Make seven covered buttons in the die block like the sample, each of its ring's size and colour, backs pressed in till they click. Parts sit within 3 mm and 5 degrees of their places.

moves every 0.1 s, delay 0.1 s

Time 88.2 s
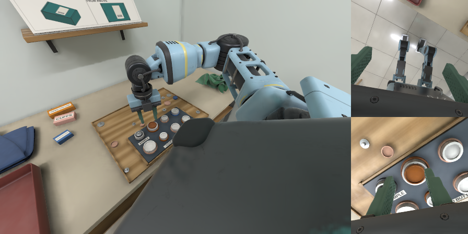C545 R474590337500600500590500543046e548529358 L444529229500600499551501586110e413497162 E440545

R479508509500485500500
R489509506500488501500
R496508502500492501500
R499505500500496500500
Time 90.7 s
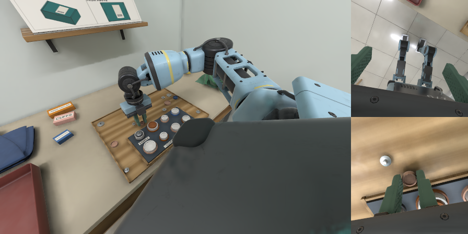C545 R465600341501600500576500565022e539532358 L444529229500600499551501586110e414496162 E440545

R530473507e534492501
R544488510
R548498512500500500500
R544505511
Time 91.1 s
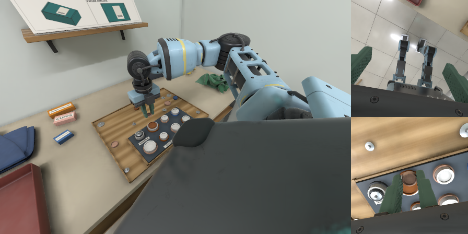C545 R477589344500600500576500565022e554529358 L444529229500600499551500586110e413497162 E440545

R529509506
R514510503
R504507501
R501503500
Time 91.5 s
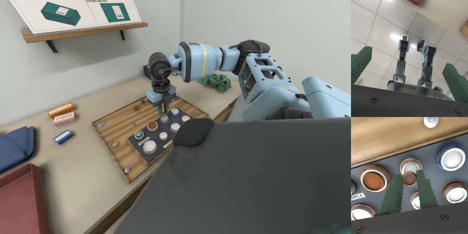C545 R491592347500600500576500565022e568534357 L444529229500600499551501586110e413497162 E440545

R500500500
hold
hold
R499504501
R500508501
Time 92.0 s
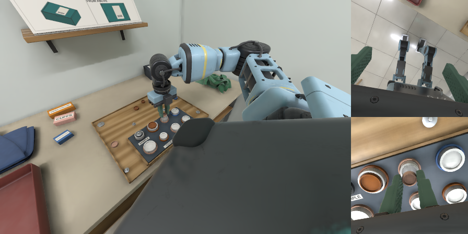C545 R491593347500600500576500565022e568534357 L444529229500600499551501586110e413497162 E440545

R500509500
R500508500
R500506500
R500504500
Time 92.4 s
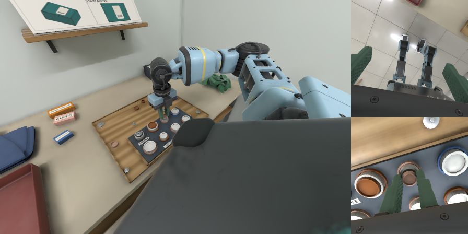C545 R491596348500600500576500565022e568535357 L444529229500600499551501586110e413497162 E440545

hold
R500500500500500500509
hold
hold
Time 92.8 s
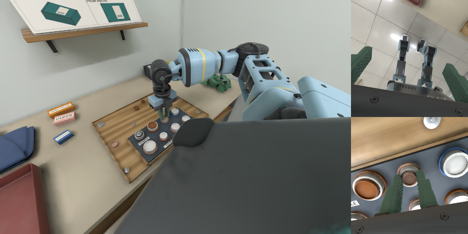C545 R491597348500600500576500565022e568535357 L444529229500600499551501586110e413497162 E440545

hold
R500499500
R500494500
R498488502
R491482510
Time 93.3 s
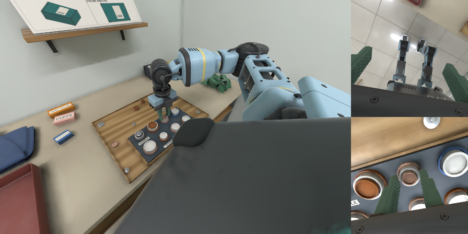C545 R491596348500600500576500565031e568535357 L444529229500600499551501586110e413497162 E440545

R483480519500501500500
R474486529500502500500e477490503
R468495535500502500500e470489503
R466499537500503500500
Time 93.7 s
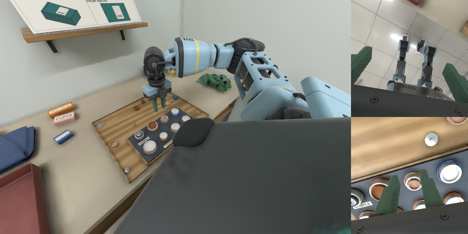C545 R484589356500600499577500564031e561531358 L444529229500600499551501586110e413497162 E440545

R466500538501503500500
R466501538501503501500
R467501537500502501500
R469503535500502500500
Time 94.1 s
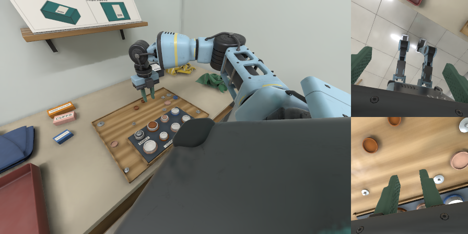C545 R469588372500600500580500560031e545529358 L444529229500600499551501586110e414496162 E440545

R473507530501503500500
R482510520
R492511510501501500500
R498508503
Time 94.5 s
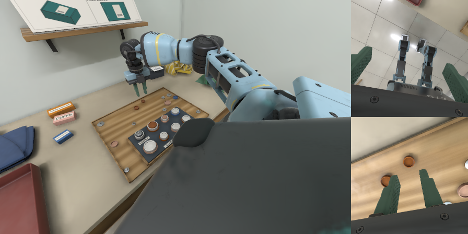C545 R458591385500600499582500557031e530530356 L444529229500600499551501586110e414496162 E440545

hold
hold
R500500501
hold
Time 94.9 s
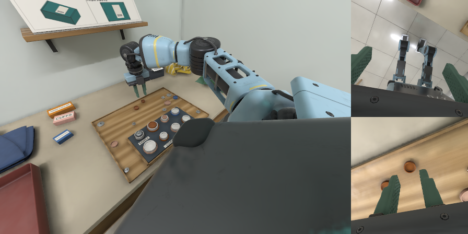C545 R458593386501600500582500557031e528531356 L444529229500600499551501586110e414496162 E440545

R500501500
R500506500
R500512500
R500518500
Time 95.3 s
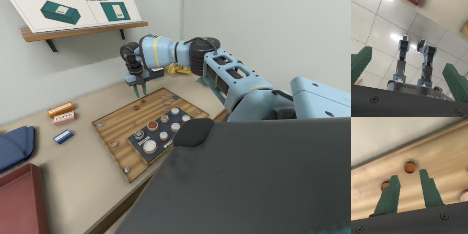C545 R457594386500600500582500557031e528532356 L444529229500600499551501586110e414496162 E440545

R500521500e498506500
R500518500500501501500e500503500
R499511500
R500506500500500500500
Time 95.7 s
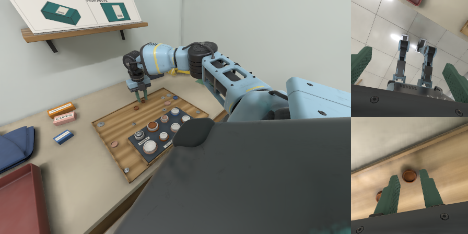C545 R457602386500600500582500557031e528535356 L444529229500600499551501586110e413497162 E440545

hold
hold
R500499500500500500489
hold
hold
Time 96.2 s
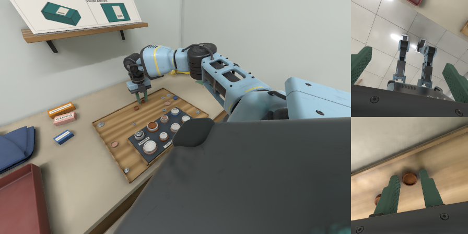C545 R457604386500600500582500557031e527535356 L444530229500600499551501586110e413497162 E440545

R500500500500500500496
R500499500
R500493500
R501485499
R503473495
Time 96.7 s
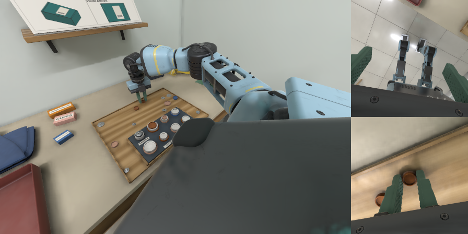C545 R457602386500600500582500557022e528535356 L444529229500600499551501586110e413497162 E440545

R507465488
R514472474
R521485461
R525495456
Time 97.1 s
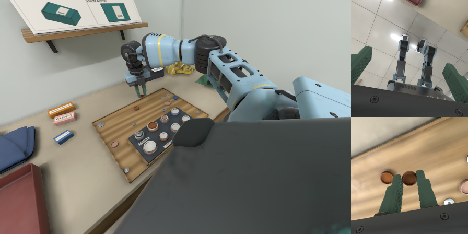C545 R461590380500600500582500557022e535530357 L444530229500600499551501586110e413497162 E440545

R526499454
R526501453499500499500e528500501
R525501452e525499500
R525501452e520499499
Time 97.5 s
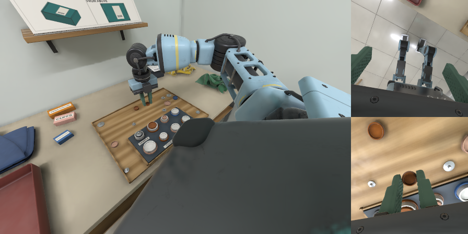C545 R471589360500600501582500557022e549529358 L444530229500600499551501586110e413497162 E440545

R526501452
R526501454
R526501454
R523504456
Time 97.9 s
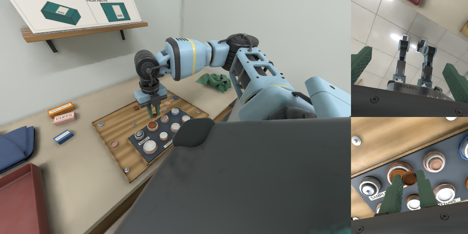C545 R483588339500600501582500557022e558529358 L444529229500600499551501586110e413496162 E440545

R520507461
R514509474
R507510487
R502507495
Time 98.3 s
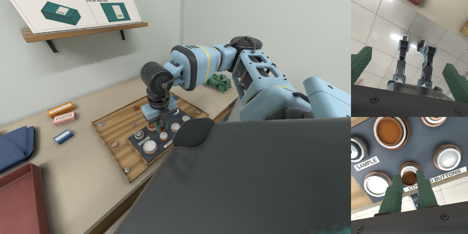C545 R491591323500600500582500557022e560531358 L444529229500600499551501586110e413496162 E440545

hold
hold
hold
R500504501
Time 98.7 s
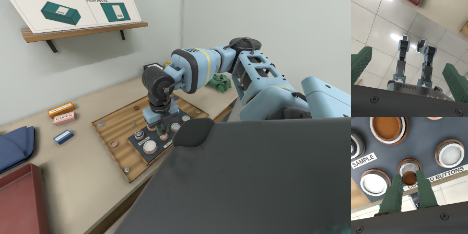C545 R492592321500600500582500557022e560531358 L444529229500600499551501586110e413496162 E440545

R500509501
R499510501
R499508500e499497500
R500506500e499497500
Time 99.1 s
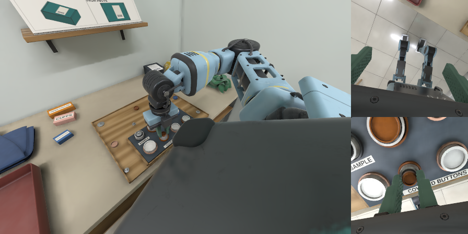C545 R492596322500600499582500557022e560533358 L444529229500600499551501586110e413496162 E440545

R500503500e500500500
Re499503500
R500500500500500500510
R500500500500500500509
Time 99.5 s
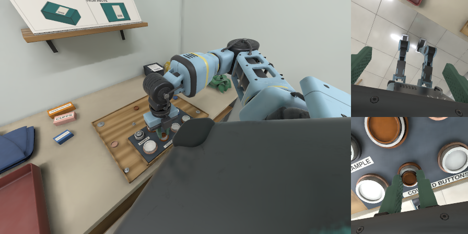C545 R492597322500600500582500557022e560532358 L444529229500600499551501586110e413497162 E440545

hold
hold
R500499500
R500494500
R498487502
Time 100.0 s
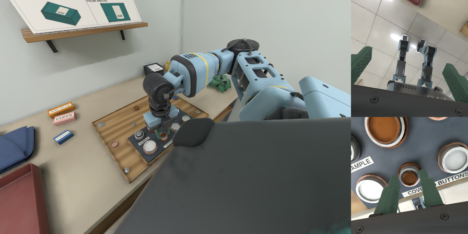C545 R492597322500600500582500557031e560533358 L444529229500600499551501586110e413497162 E440545

R491482511
R482481522
R474488531e486492500
R469496537500500500508e483494501
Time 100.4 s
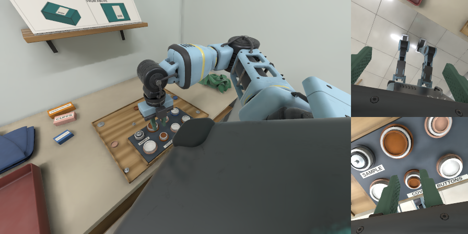C545 R486589329500600500582500557031e558530358 L444529229500600499551501586110e413497162 E440545

R467499539e480497501
R467500539e476496500
R467500540
R466499540
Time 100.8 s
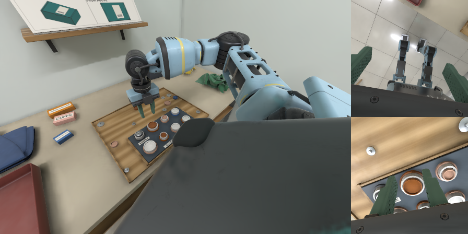C545 R472589346500600499582500557039e549528358 L444529229500600499551501586110e413496162 E440545

R467500540
R467501539
R469504536
R473507531
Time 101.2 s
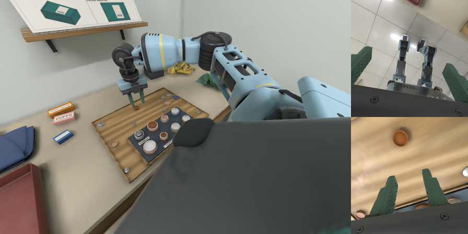C545 R457589363501600499582500557039e536528357 L444529229500600499551501586110e414496162 E440545

R482510521e479501494
R492511510e490501498
R498507504
R500503501
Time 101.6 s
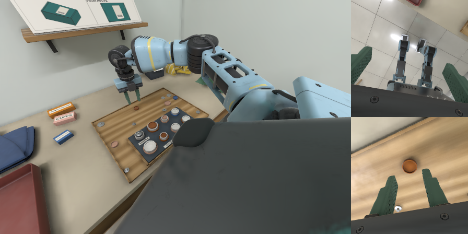C545 R451593371501600500582500557039e526529355 L444529229500600499551501586110e413496162 E440545

hold
hold
R500506500
R500512500
R500519500
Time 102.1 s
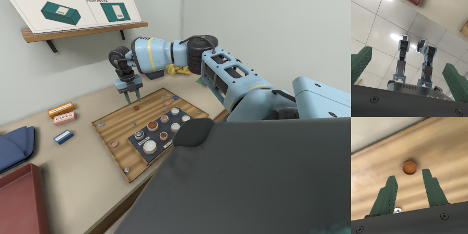C545 R451594371500600500582500557039e526530355 L444529229500600499551501586110e413497162 E440545

R500522500
R499517500
R500510500
R500504500
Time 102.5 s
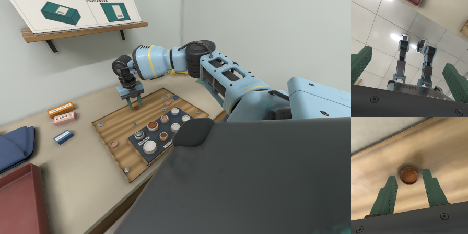C545 R451602371501600500582500557039e525534355 L444529229500600499551501586110e413496162 E440545

hold
R500500500500500500487
hold
hold
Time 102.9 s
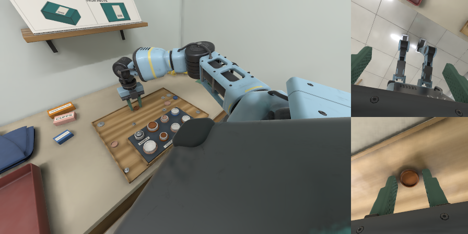C545 R451603371500600500582500557035e525534355 L444529229500600499551501586110e413496162 E440545

R500500500500500500497
R500499500
R500494500
R501486499
R505474498500502500500
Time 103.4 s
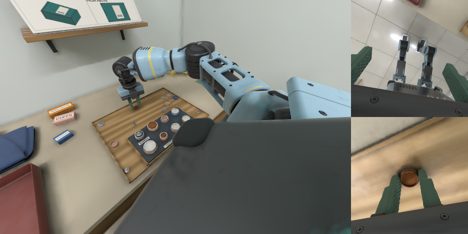C545 R451602371500600500582500557028e525534355 L444529229500600499551501586110e413497162 E440545

R512466496500504500500
R526472490500506500500
R539483485500508500500
R546493483500508500500e549496505
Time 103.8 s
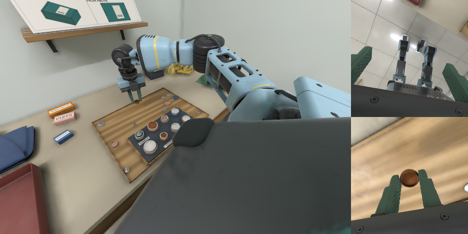C545 R457590369500600500586500552028e533529357 L444529229500600499551501586110e414496162 E440545

R549499482499509500500
R550501481499509499500
R549501481500509499500
R549501481500509500500
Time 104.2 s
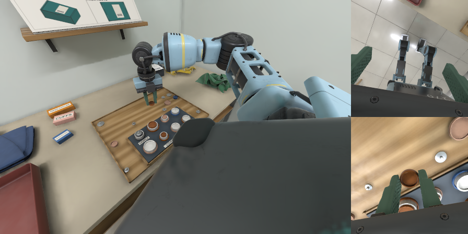C545 R478587361500600500592500540028e555529358 L444528229500600499551501586110e414496162 E440545

R549501482499509500500
R549501482499508499500
R548502482500508499500
R544504483500509499500
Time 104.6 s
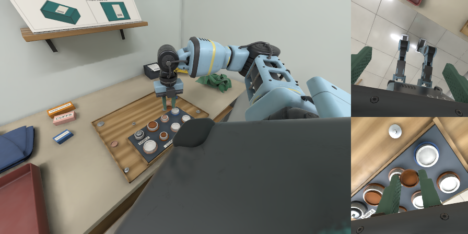C545 R500588353500600500596500528028e577535354 L444528229500600499551501586110e414496162 E440545

R540507485499509499500
R527509490499507500500
R513509495500505500500
R504507498
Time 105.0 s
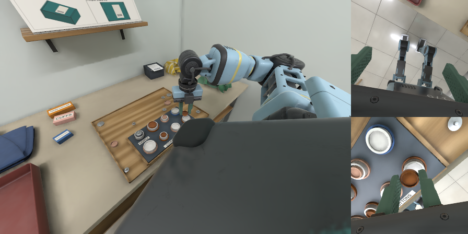C545 R516590346499600500599501515028e593541346 L444528229500600499551501586110e413496162 E440545

hold
R500500500
hold
R500500500
R500504501
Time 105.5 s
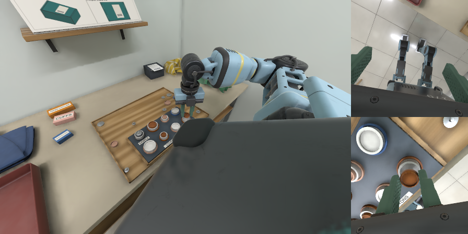C545 R517592346500600500599500513028e594542345 L444528229500600499551501586110e414496162 E440545

R500508501
R500509501
R500508500
R500506500
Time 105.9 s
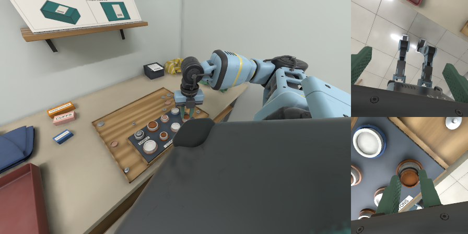C545 R517595346500600500599500513028e595542345 L444528229500600499551501586110e414496162 E440545

R500503500
hold
R500501500500500500509
hold
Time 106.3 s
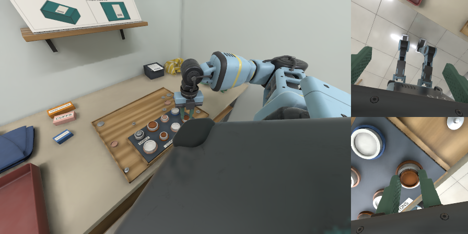C545 R517596346500600500599500513028e595542345 L444528229500600499551501586110e414496162 E440545

hold
hold
R500499500
R500495500
R499490501500501500500
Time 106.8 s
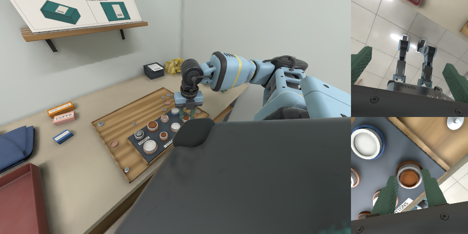C545 R517596346500600500599500513037e595542345 L444528229500600499551501586110e414496162 E440545

R498484507500504500500
R496480516500508500500
R493485527499513500500
R490493538499516500500
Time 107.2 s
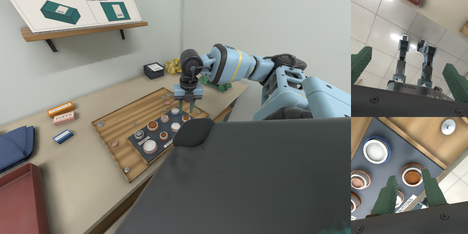C545 R516589351500600500600500504037e593541346 L444528229500600499551501586110e414496162 E440545

R489498543500518500500
R489500542500518500500
R489500542500518500500
R488500543501518500500e480491509
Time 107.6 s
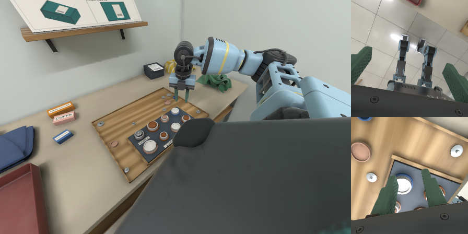C545 R511588369500600499597500477037e587539350 L444528229500600499551501586110e414496162 E440545

R488500543501518500500e478490509
R489501542500518500500e477490509 Le500500500
R491505537500518500500
R492506531501518500500
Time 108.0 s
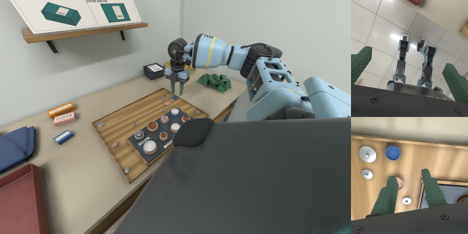C545 R506589388500600499587499451037e577536354 L444530229500600499551501586110e413496162 E440545

R495510519501514500500
R498509508501510500500
R500506502
hold
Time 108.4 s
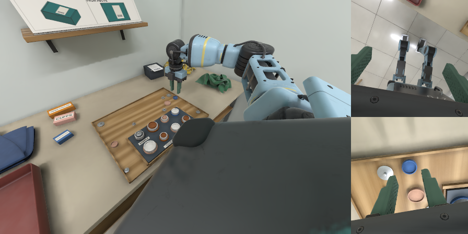C545 R505593395500600500576500435037e571535356 L444529229500600499551501586110e413496162 E440545

R500500500500500500500
hold
R499501500
R499506499
R500512499
R500518500
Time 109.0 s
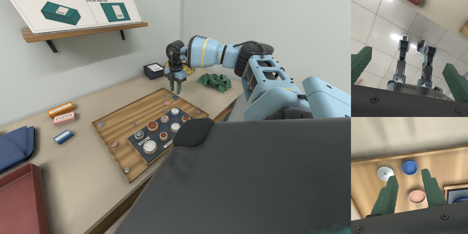C545 R504594395500600500576500435037e571535356 L444529229500600499551501586110e413496162 E440545

R500521501
R500517500
R500511500
hold
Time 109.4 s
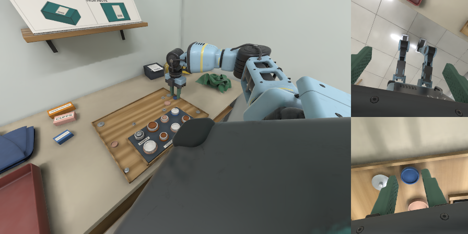C545 R504602395500600500576500435037e570536356 L444529229500600499551501586110e413496162 E440545

R500501500
R500500500500500501489
R500500500
hold
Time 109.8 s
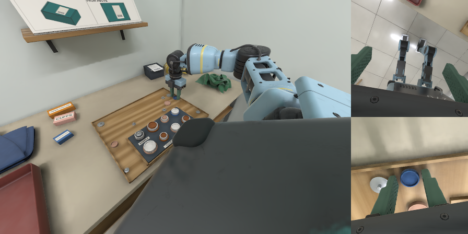C545 R505603395500600500576500435037e570537356 L444529229500600499551501586110e413496162 E440545

hold
R500499500
R500493500500500500496
R500486499
R500475495
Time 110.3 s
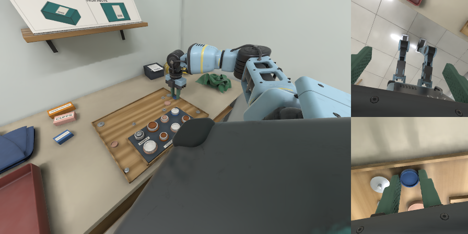C545 R505602395500600500576500435028e571537356 L444529229500600499551501586110e413496162 E440545

R500467488
R500472473
R500484459
R500493452
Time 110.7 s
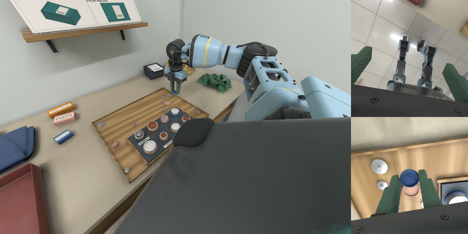C545 R504590389499600500576501435028e574535355 L444529229500600499551501586110e413496162 E440545

R500499450499500499500
R500504453
R499507458
R499510472
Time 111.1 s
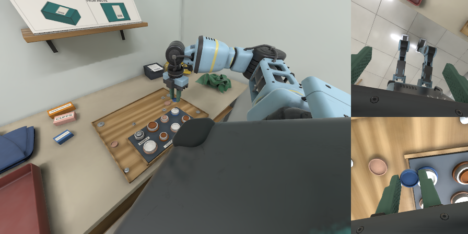C545 R504589368500600500576500435028e580537353 L444529229500600499551501586110e413496162 E440545

R500510487
R500507495
hold
hold
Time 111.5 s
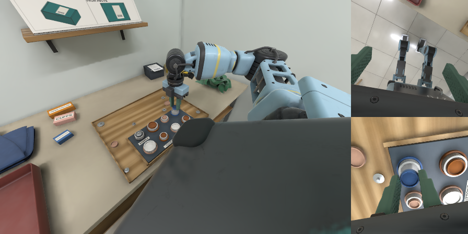C545 R504592360500600500576500435028e581538352 L444529229500600499551501586110e413496162 E440545

hold
R500504500
R501508501
R501510501
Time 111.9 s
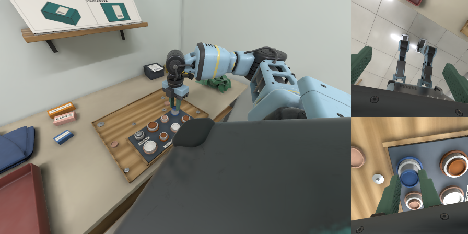C545 R504594360500600500576500435028e581538353 L444529229500600499551501586110e413496162 E440545

R500509500
R500506500
R500503500
hold
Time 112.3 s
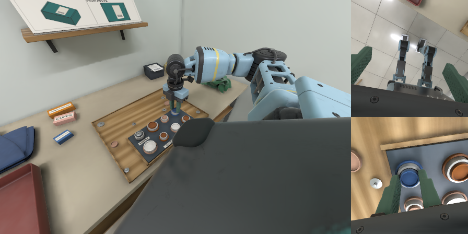C545 R504597360500600500576500435028e581538353 L444529229500600499551501586110e413496162 E440545

R500500500500500500510
R500500500500500500509
hold
hold
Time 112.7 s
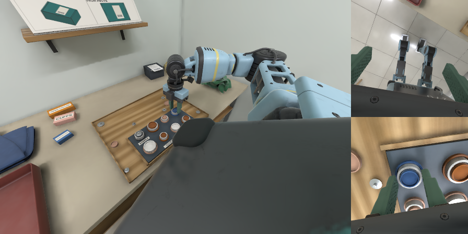C545 R504597360500600500576500435037e581538353 L444529229500600499551501586110e413496162 E440545

R500499500
R500495500
R499489502
R495482509
R491479518
